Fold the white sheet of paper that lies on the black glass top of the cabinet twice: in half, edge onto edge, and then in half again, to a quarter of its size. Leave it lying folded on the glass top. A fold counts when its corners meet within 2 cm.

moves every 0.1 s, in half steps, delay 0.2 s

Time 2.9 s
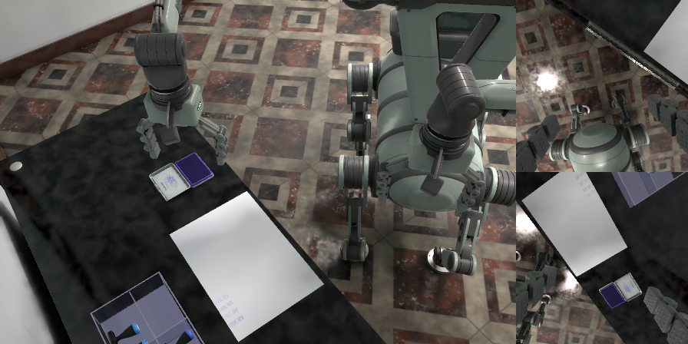C550 R455662397500600500402500518116e463593481 L557664367500600500402500518116e641614372

hold
R500504500 L500504500
R500514500e500514500 L500514500e500514500
R500528500e500530500 L500528500e500530500
R500542500e500540500 L500542500e500540500
R500550500e499544499 L500550500e500544500
R500550500e499544499 L500550500e501546499
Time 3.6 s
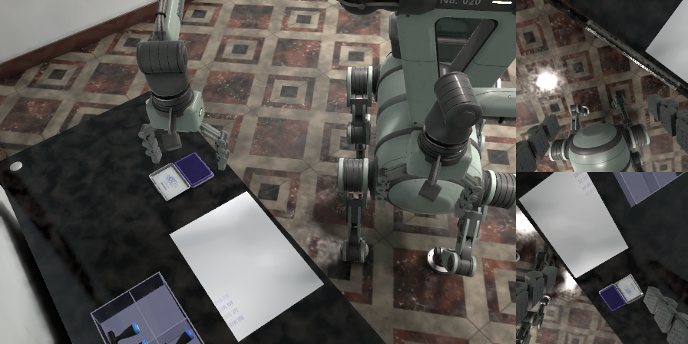C550 R455668397500600500402500518116e463598481 L557670367500600500402500518116e641619372

R500544500e500542500 L500544500e500542500
R500538500e500542500 L500538500e500540500
R500538500e500540500 L500538500e500540500
R500540500e500538500 L500538500e500540500
R500538500e500538500 L500538500e500538500
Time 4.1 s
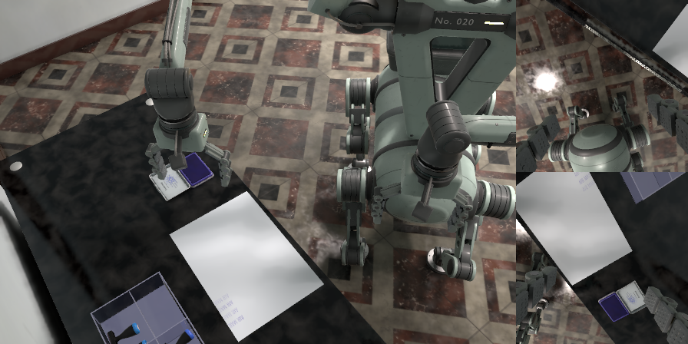C550 R455681396500600500402500518116e462610481 L557682367500600500402500518116e641631372

R500538500e500540500 L500540500e500538500
R500540500e500540500 L500540500e500540500
R500540500e500540500 L500538500e500540500
R500536500e501538501 L500534500e500538500
R500526500e501536501 L500528500e499534501
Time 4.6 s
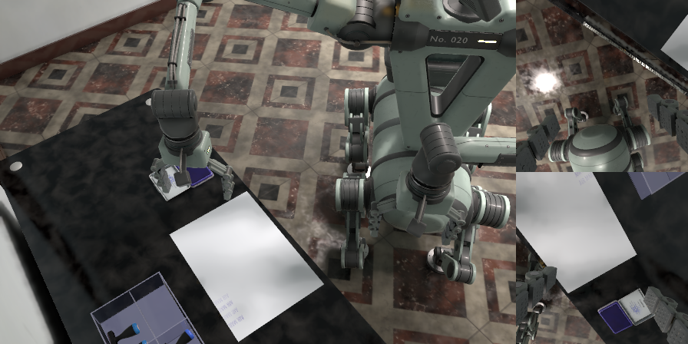C550 R455692396500600500402500518116e462621481 L557693367500600500402500518116e641642372

R500512500 L500514500
hold
hold
hold
hold
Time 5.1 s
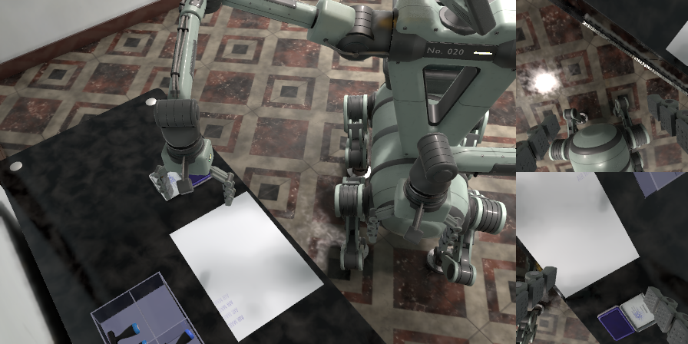C550 R455695396500600500402500518116e463625481 L557697367500600500402500518116e641646372

hold
Le503480503
Le504454507
Le503438511
Le500436514
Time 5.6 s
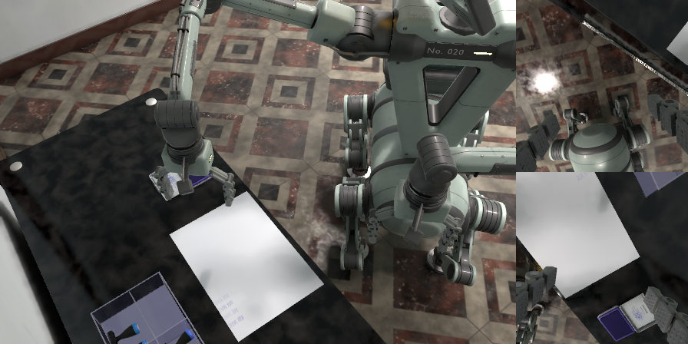C550 R455695396500600500402500518116e463626481 L557697367500600500402500518116e641641373

Le499436518
R499502501500498500460 L497502503501498504460e500446517
R496504504500494500460 L486512509509486517460e520486503
R493508504500490500460 L475520514516474532460e542524488
R492514506500486500460 L469526517524466541500e559548483
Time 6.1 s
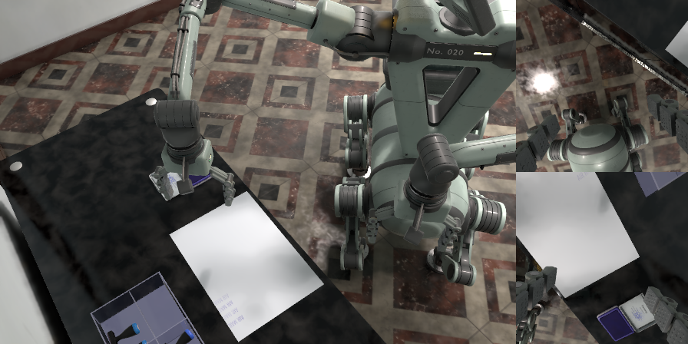C550 R455695397500600500401500516115e462626481 L555698368495600502401494514115e643628376

R490514507501484501460 L466524520529462545460
R489514509501482501472 L462522522536454546460
R487516510503480500500 L462520522544450546460
R487518510501478499500 L462516522551446548460
R487516507500476500500 L463512520558444546500
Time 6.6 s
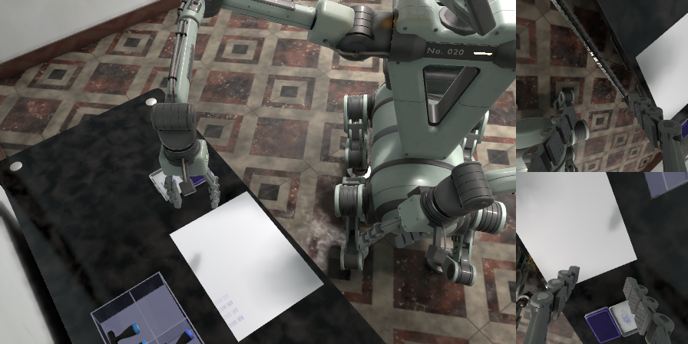C550 R452699399500600501400500500067e461630483 L546704373451585519415458468069e660645372

R487516507501476501500 L465508516565442545500e555592509
R487518510501476501500 L468506510574440545500e554596517
R487520510501474501500 L473504504578438543500
R489522509501474501500 L476504499582440542500
R490518507501476501500 L482504493585442542500
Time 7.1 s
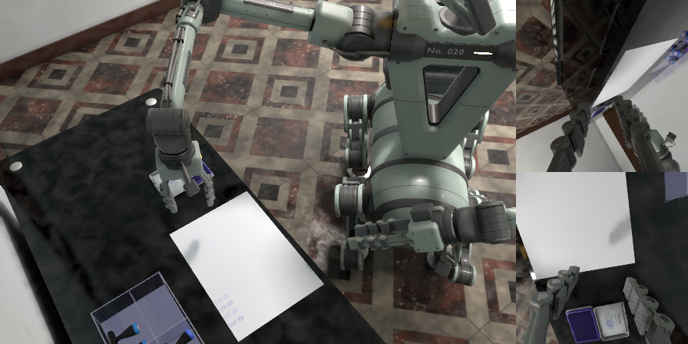C550 R449704401499600502403500477067e460634484 L536707377411541520468474409036e675669376

R489518506500478500500 L486510489585444542500
R490520504501478499500 L491512483585446542500
R492520506503478500500 L496516479584448540500
R494516506501480501500 L501522479582450539500
R494516506500484500500 L507526479580452539500
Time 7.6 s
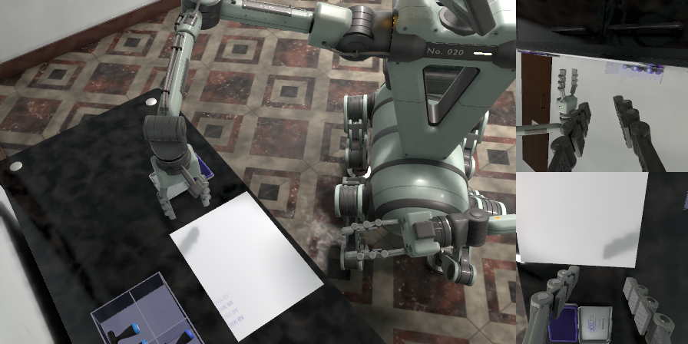C550 R446709403499600503410500456067e459638485 L533709373401500484514549414036e678703390

R493516504500486500500 L511528480572452538500
R494514503501488501500 L513530482565454536500e456600611
L515532484558458535500
L517534486553460532500
L515532490545462528500
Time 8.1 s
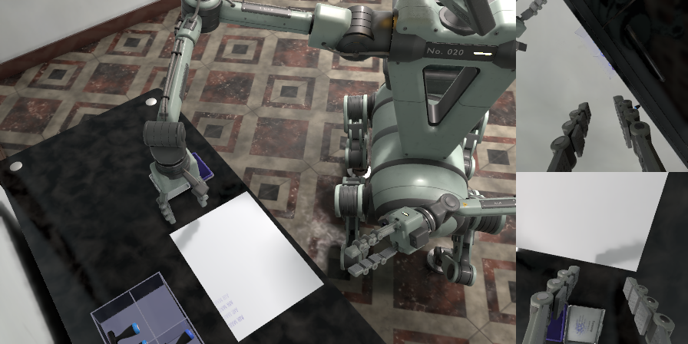C550 R445713404498600503416500445067e459640485 L536717368419494441513595472036e669732418

L514526494537468522500
L508514497521482513500
hold
L500500500
hold
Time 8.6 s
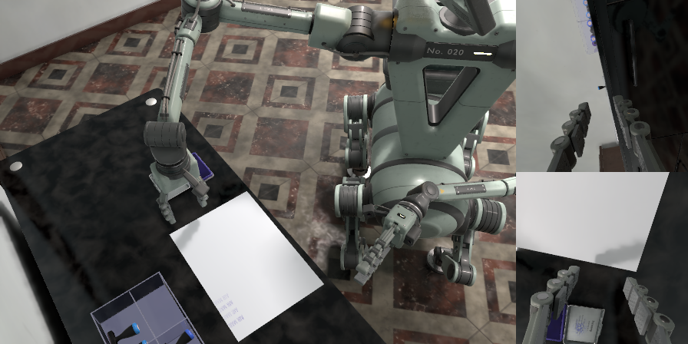C550 R445713404498600503416500446067e459640485 L539723366435500424500600500036e660741435

R500504500
R500522494 L494500497
R500538489 L493500493
R500536494500498500500 L491502489
R503526497 L490502487
R515514493 L489502486
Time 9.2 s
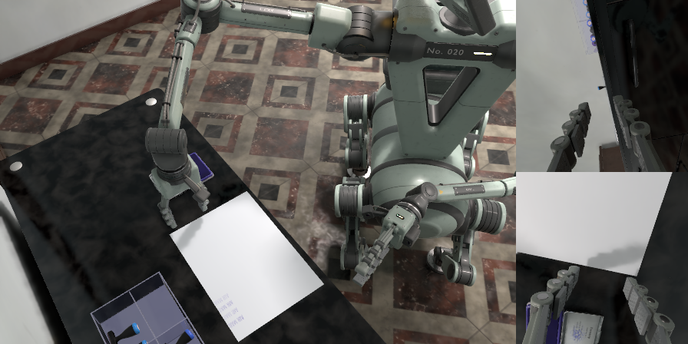C550 R445718403498600504416500445067e459639483 L539723365435500424500600500036e658740434

R531504486 L487500485
R544500481499498499500 L487502485500498500500
R548500480 L487504485
R551500477500498500500 L489502486
R548502477 L491502486
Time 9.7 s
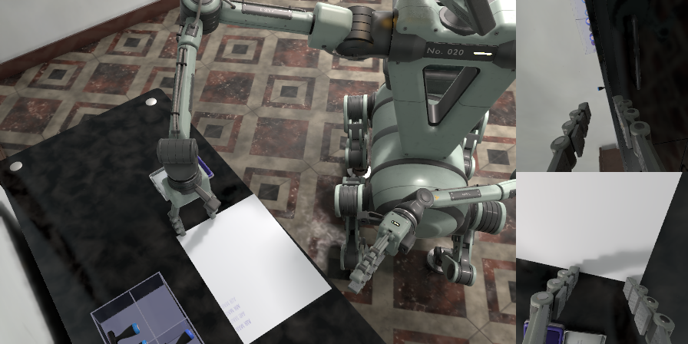C550 R452721399498600503417500444067e459636479 L535723361435500424500600500036e654740432

R542500480500498500500 L491502489
R534500486 L493502493
R518500493
L499500499
R500500500
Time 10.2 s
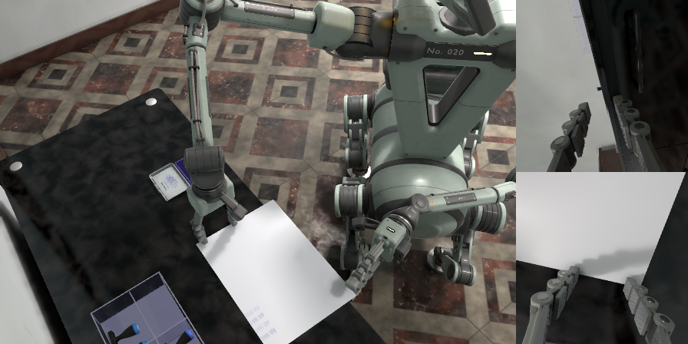C550 R463721394497600503418500443067e461631472 L533724358436500424500600500036e652740430

hold
hold
R496496501499502499500
R493492501500504500500 L500502500
R492498503500504500500 L499502501
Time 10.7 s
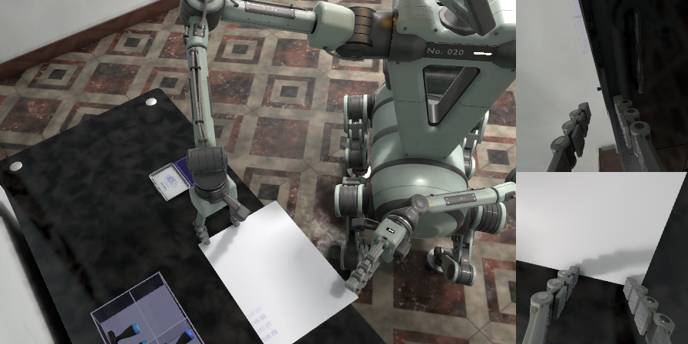C550 R463720394498600503417500444067e461631473 L533724358436500424500600500036e652740430

R493504501500504500500
R496510501 L499502501
R500510500
R503506500500498500500 L499502499
hold
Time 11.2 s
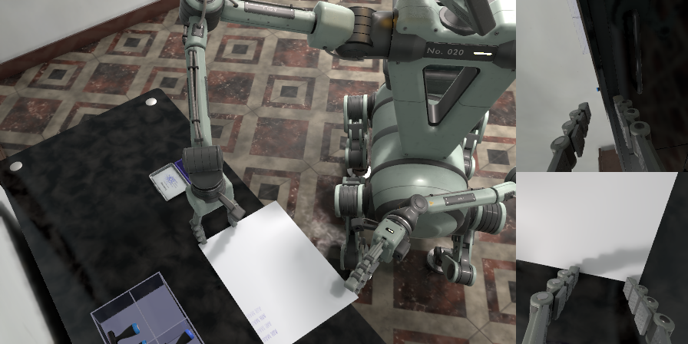C550 R462721395498600503416500446067e461632473 L533724358436500424500600500036e652740431

R504506501500496500500 L497502500
R506506500
hold
R501506501503498500500
hold
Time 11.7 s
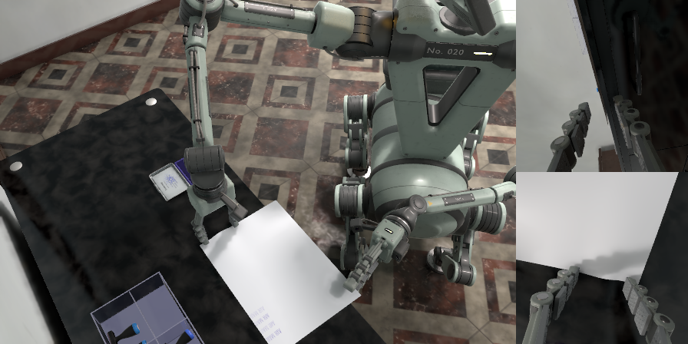C550 R462721394498600502417500444067e461632473 L532725358436500424500600500036e651740431

hold
R501506501500500500500 L500500500500502500464
hold
L500500500500500500500
hold
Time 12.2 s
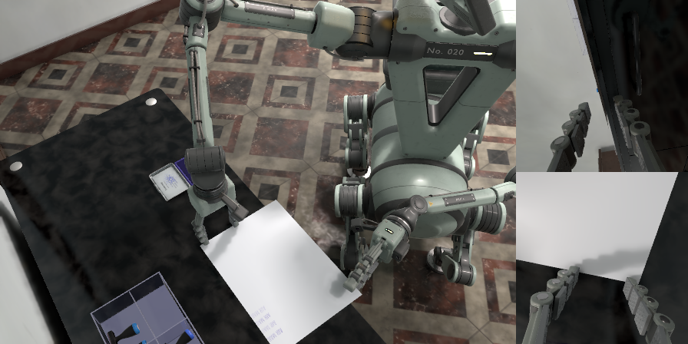C550 R463721394498600503418500443067e461631473 L532725358435500424500600500036e652740430

hold
hold
hold
hold
L500498500497500497500
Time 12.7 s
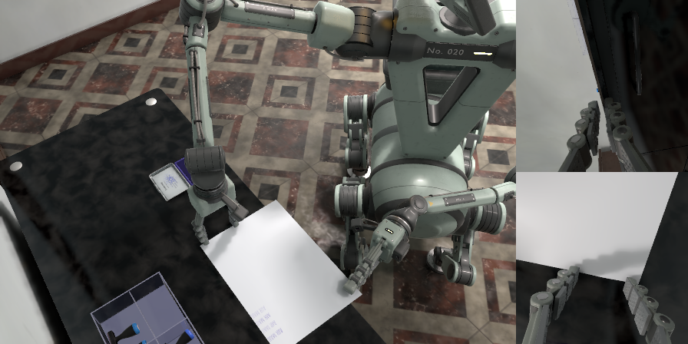C550 R463721394498600503418500443067e461631473 L532725358435500424500600500001e652740430

L500486500486500492500
R500508503 L499472501473500482500
L496462504464500473500
R499508501 L492456509459500471500
R496508499 L485452513453500465500e502478452
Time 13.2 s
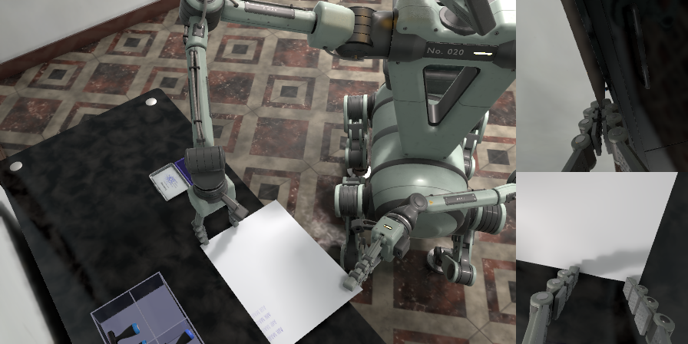C550 R463721394498600503418500443067e461631473 L532719359435495424513598482001e653738426

R491508497 L473448519449500461500e495474442
R484508490 L461448523446502458500
R477508486 L449450529443502455500
R473506485 L438454534442502451500
R470506482 L431462542442504448500
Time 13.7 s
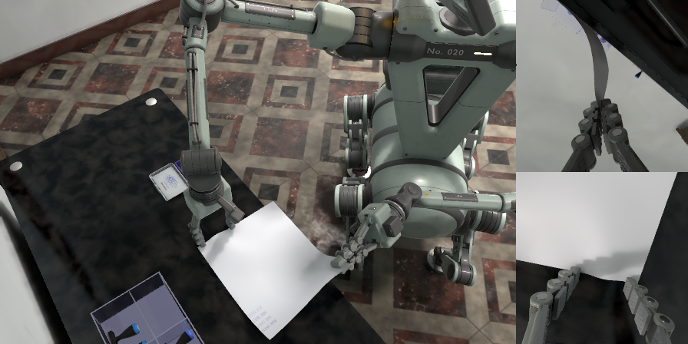C550 R460721392498600503418500443067e461631470 L523705365430484430544567440001e649731412

R470506482 L425472550442506448500
R473508482 L426484556442508448500
R479508487 L430496563444510448500
R486506492 L436506568446510450500
R493506496499500501497 L443518570447512451500
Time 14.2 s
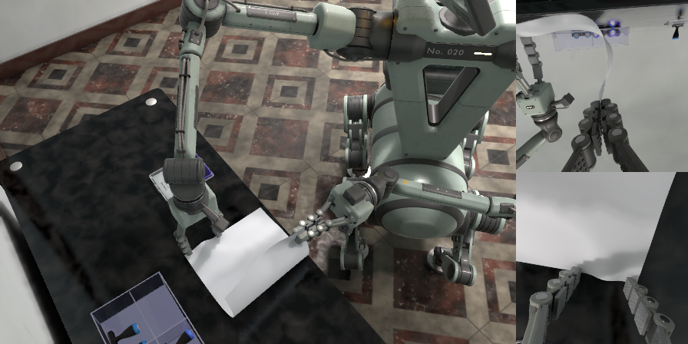C550 R453721388498600503418500443067e462630465 L504699379419486443557500418001e636718397

R497508500500500500496 L451526567450514451500
R499508501500500500509 L458534560454514455500
L464542551457514458500
R500506503501500501500 L472546540460514461500
R500508503 L479546530464514465500
